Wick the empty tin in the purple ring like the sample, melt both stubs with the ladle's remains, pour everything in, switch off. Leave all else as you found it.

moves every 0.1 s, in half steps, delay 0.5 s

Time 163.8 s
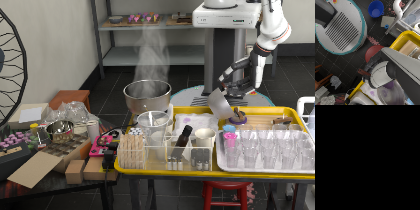C526 R558636564414546522549586513013t521551676i530585678m506584677r482582673l461582655e585495601

R505500503498498510500
R506500500498498510500
R506498500498500510500
R504500502498500510500
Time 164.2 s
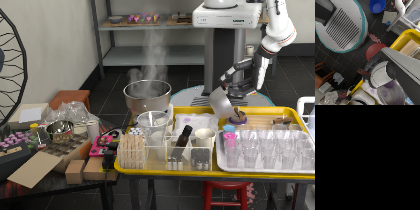C526 R559636564411540521543589512013t521551676i530585678m506584677r482582673l461582655e588497601

R505500503498500510500
R504500502498500510500
R504500502497500508500
R504502502497500508500
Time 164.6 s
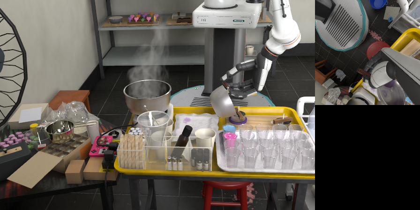C526 R560636564408534520537592512013t521551676i530585678m506584677r482582673l461582655e591499600

R505500503498500510500
R505500503498500510500
R504500502498498510500
R504502502498500510500t501531488m501489495r501492496
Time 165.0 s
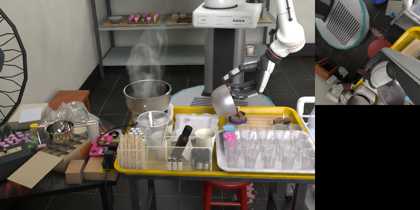C526 R562636564406527521530595511013t521551676i530585678m506584677r482582673l461582655e594502600

R504502502498500510500
R504500502498500510500
R504500502498498510500t501532487i499481493r500494497
R504500502497500508500
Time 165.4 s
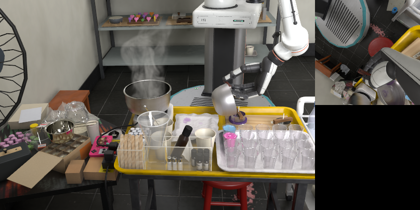C526 R563636564404521520524597510013t521551676i530585678m506584677r482582673l461582655e597505599

R504502502498500510500
R504502502499500508500
R505502503498500510500
R504500502498498510500
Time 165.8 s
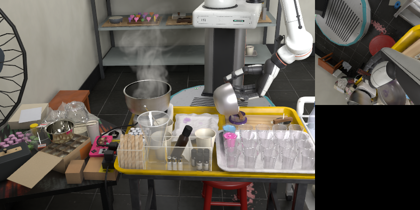C526 R563636565403514520516598509013t521550676i530584678m506583677r483581672l461582655e599509599

R503502503498500510500
R503502500498500510500
R504502502498500510500
R505502503496500511500
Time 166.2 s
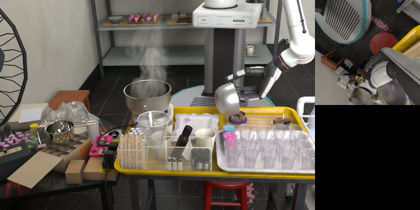C526 R564637565402508520510599509013t521550676i529584678m506583677r482581672l461582655e602513598

R505504503498500513500
R505506503497498515500r501495498
R507506502497498518500
R507504502497500518500
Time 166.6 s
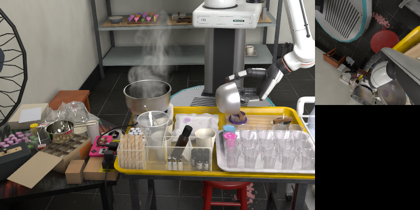C526 R565637565402501520503600508013t521550676i529584678m506583677r482581672l461582655e604517598

R505504503497500515500
R503504503498500510500
R501502502500500506500
hold
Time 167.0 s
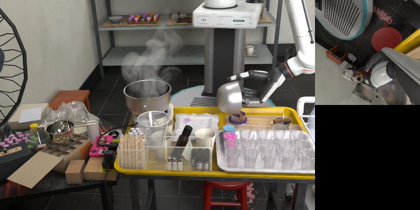C526 R567638565402492520494600507013t521550676i529584678m506583677r482581672l461582655e607523598

hold
hold
hold
hold
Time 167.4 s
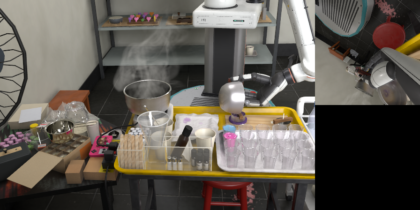C526 R568638565404482521483598506013t521550676i529584678m506583677r482581672l461582655e609531598

hold
hold
hold
hold
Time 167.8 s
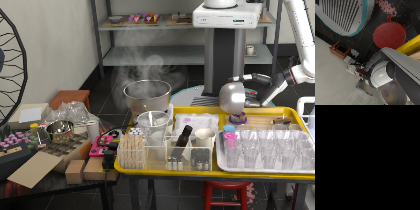C526 R568639565404481520482598506013t521550676i529584678m506583677r482581672l461582655e610532598

hold
R496494501499500493500
R493490501500500484500
R489486499500500479500
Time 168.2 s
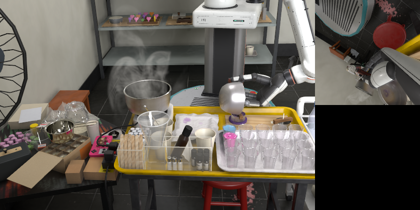C526 R568639565404481520482598506013t521550676i529584678m506583677r482581672l461582655e610532598

R487486500501500473500
R487482500501500470500
R484478500501500467500
R483478499502502466500
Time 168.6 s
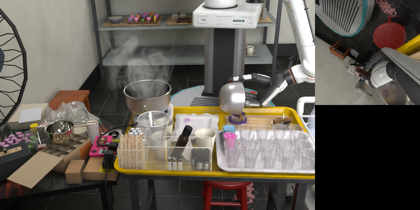C526 R568638565404483520484598507013t521550676i529584678m506583677r482581672l461582655e609531598

R480480499502502466500
R480480499501502467500t502533487r501496498
R480478499501500470500
R487484500500500482500
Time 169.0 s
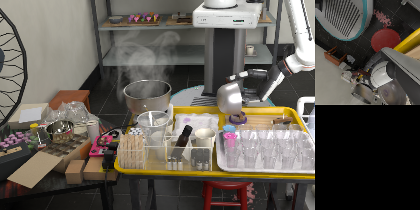C526 R566637565402501520502600508013t521550676i529584678m506583677r482582672l461582655e605517598

hold
R498500501500502500500
R500498500
hold
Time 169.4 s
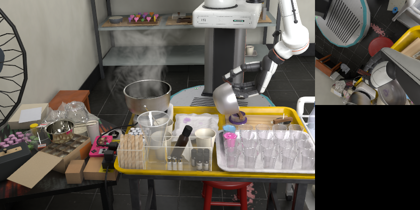C526 R562634565405524520527596510013t521550676i529584678m506584677r482582672l461582655e595502600

hold
hold
hold
hold
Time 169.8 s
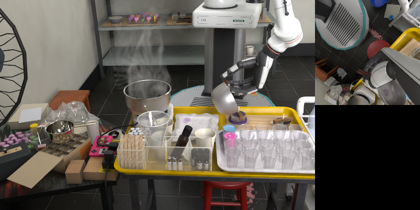C526 R561633564407532520535593511013t521550676i529584678m506584677r483582672l461582655e592498601

R493474501499504493500
R486446499501508483500
R480426496500512476500
R478424496500518476500m500489495r500496499
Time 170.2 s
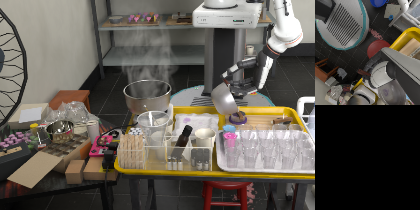C526 R561633564407532521535593511013t521550676i529584678m506584677r483582672l461582655e592498601

R475428492499524480500
R471436491498530486500
R471442488498534489500
R473450487499534490500
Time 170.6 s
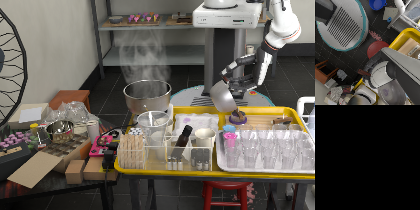C526 R559628564410537523540591511013t521550676i529584678m506584677r483583672l461582655e589493603

R473458484499534493500
R473466481497534497500
R472470479497534497500
R473472478497534497500
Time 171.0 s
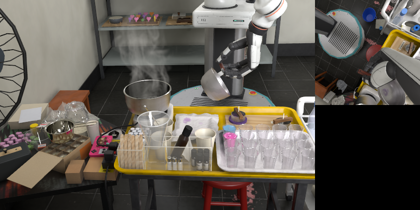C526 R555614563422550536555583503013t521550676i529584678m505584677r482583672l461582655e578483608

R472474477499534498500
R472478477499534498500
R472482477499534498500
R471486472496534498500
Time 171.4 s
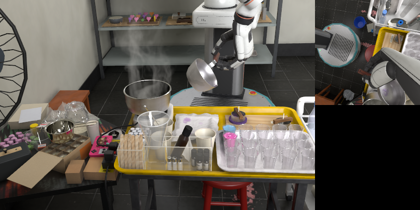C526 R550605560437556554559580487013t521550676i529584678m505584677r482583672l461582655e570482609

R471492470496534498500
R473494468497534500500
R473496468497532500500
R471496470497532500500
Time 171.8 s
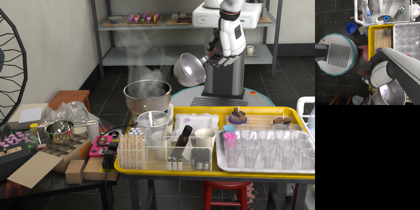C526 R545600556454558568556578471013t521550676i529584678m505584677r482583672l461582655e563485607

R471498470497534500500
R471498470497534500500
R468496469494534500500
R467496471492532499500
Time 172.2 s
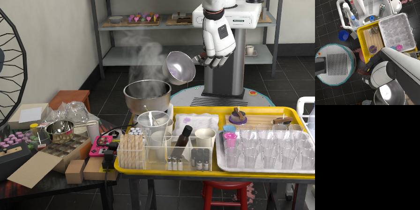C526 R540599550475560576548576456013t521550676i529584678m505584677r482583672l461582655e556490604

R461496470490532501500
R457494471490532501500
R454494471490534501500
R454494471487532500500
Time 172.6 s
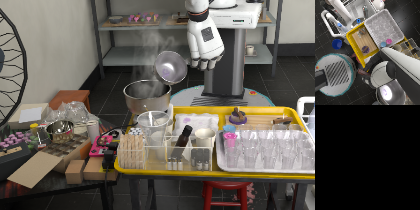C526 R535599543495561579536575445013t521550676i529584678m505584677r482583672l461582655e549497602

R454494471487532500500
R455494473487532500500
R458500476487532500500t504533487r501495498
R460506479489530502500
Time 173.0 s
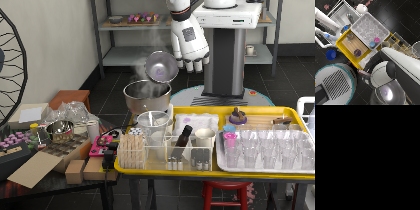C526 R528598536515565574521571433013t521550676i529584678m505584677r482583672l461582655e542501602

R468524485487524503500
R479542491484516503500
R492560499481510503500
R498568507478504505500
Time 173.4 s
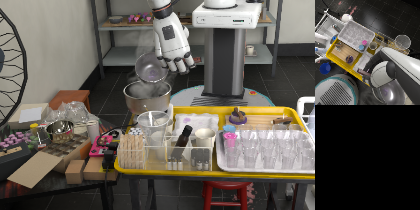C526 R519598529533571563504565424013t521550676i529584678m505584677r482583672l461582655e536502604

R505564515472500508500
R507548518468500509500
R508534522467500510500
R507522523469500511500
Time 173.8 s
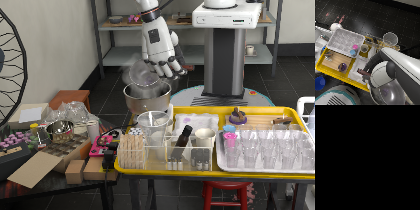C526 R513604524543576549490558419013t521550676i529584678m505584677r482583672l461582655e532501607

R507514523471502509500
R507510520475502508500
R506508519480500507500
R505506515484500506500
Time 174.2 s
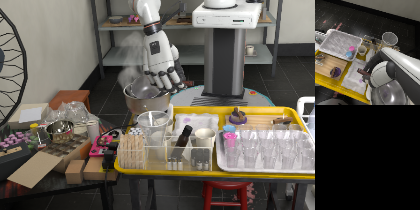C526 R513617525541585533487541410013t522550676i529584678m505583677r483582672l461582655e531495611

R503504513485500505500
R504504510487500503500
R504504510487500503500
R504504510487500503500
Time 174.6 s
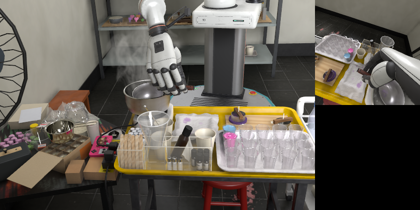C526 R514622528535592514484521403013t522550676i529584678m505583677r483582672l461582655e532486616

R504502510487500503500
R504502510489500502500
R501502507494500502500
R500500503
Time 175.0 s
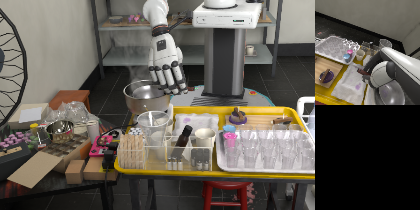C526 R515623530532595503484509402013t522550676i529584678m505583677r483582672l461582655e532483619

hold
R501498502500500500500
hold
Rt502533487r500498499
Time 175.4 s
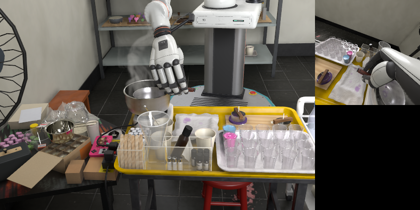C526 R515624531530595494484499401013t522550676i529584678m505583677r483582672l461582655e532482620

Rt501525491i500485495m501492496
Rt500509498i500495499m500497499r500499500
Rt500499500i500501500m500501500r500501500l500501500
Rt500499500i499501500m500501500l500502500
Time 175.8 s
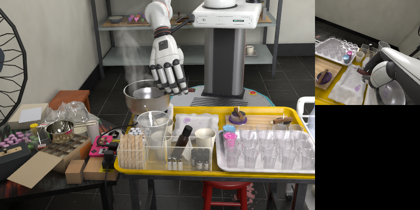C526 R515625532530595494484498401013t522550676i529584678m505583677r483581672l461582655e532482620

Rt500499500i500502500m500502500r500502500l500503500
Rt500499500i500502500m500502500r500503500l500503500
Rt500494500i500506500m500506500r500507500l500507500
Rt500488500i500510500m500512501r500513500l500511500
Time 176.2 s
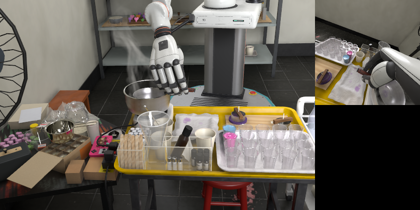C526 R515625532530595494484498401014t522549676i530585678m506583677r482582672l461582655e532482620

Rt500485500i500514500m500516501r500516501l500513501
Rm500511501r500513501l500514500
Rl499511500
hold
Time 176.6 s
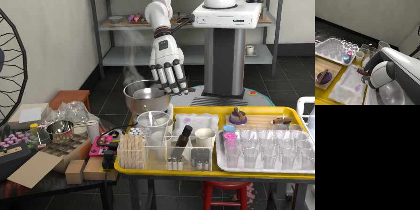C526 R515625532530595494484498401018t522547677i529587678m505586677r482584672l462585655e532482620

hold
hold
hold
hold
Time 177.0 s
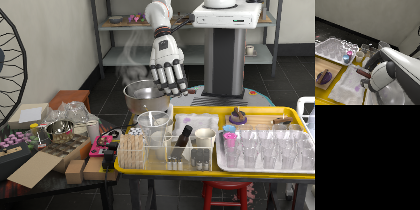C526 R515625532530595494484498401047t522533677i529601678m505601678r482600673l462599656e532482620

hold
hold
hold
R500494500
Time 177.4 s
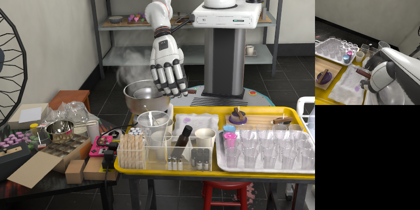C526 R515625532530595494484498401050t522531677i529602678m505602678r482603673l461606655e532482620

R500490500
R501470502
R501452502
R501434502
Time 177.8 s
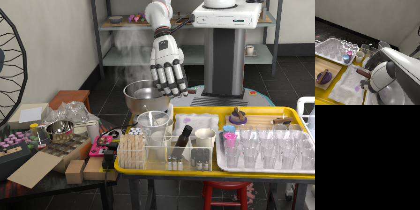C526 R515625532530595494484498401050t522531677i530602678m505602678r482603673l461606655e532482620

R501432502
R501452502
hold
hold
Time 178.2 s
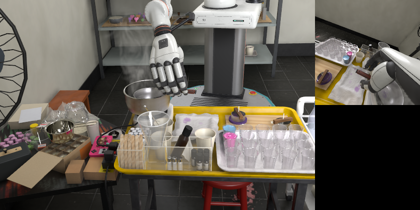C526 R515622532530595494484498401050t522531677i529602678m505602678r482603673l461606655e533481621

hold
hold
Rt500495501i500507501m500495497r500499499
Rt499481503i497522503m501476481r501481490l502492499
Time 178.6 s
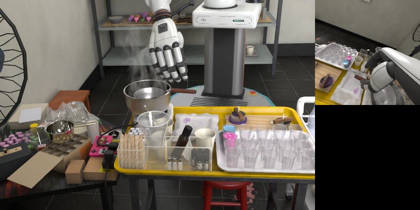C526 R515609531529595493484498401050t522531677i529602678m505602678r482603673l461606655e536474627

Rt499467502i494534501m502463456r502458465l506469486
Rt500463498i493533497m503467443r503456437l510449456
Rt501472496i495524495m502485455r502476441l506462440
Rm501497472r500497462l502484449
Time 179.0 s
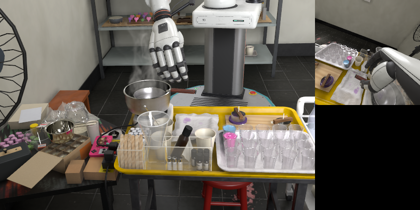C526 R515610532529595494484498401050t522531677i529602678m505602678r482603673l461606655e536474627

Rm501500488r501502483l500499472
Rm500500493
R500498506499502498500t500503501i500498501r501499495l501500496
R494498526500510494500t500508502i500492502
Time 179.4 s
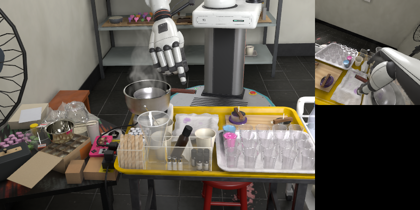C526 R515610532530595494484498401080t521499679i524636680m507565635r484561637l467572639e536474627

R488498553502520490500t500511501i500489501
R485500571504526486500t500512501i500489501
R486500578510528484500t499510500i499488500
R487502577518528484500t499510499i499488500
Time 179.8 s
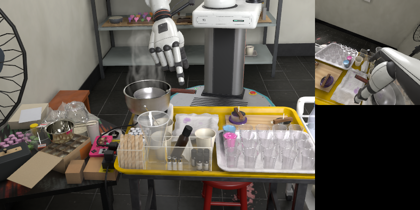C526 R515610532529595494484498401099t522485675i522648676m509562607r486557596l469555587e536474627

R488500571521528487500t500509500i500488500
R491500566522528492500t500510500i500489500
R494500561523526493500t500511500i500488500
R492500555521526497500t500510500i500488500
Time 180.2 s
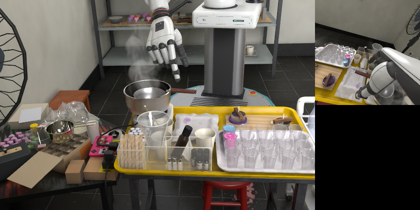C526 R513610541535593490471501404082t522496677i522637678m508562605r486557594l470555585e536470632

R491500550520526501500t500509500i500488500
R492502546518524503500t500510500i500488500
R496504541517524507500t500509500i500495500
R493502535513522510500t500510500i500495500
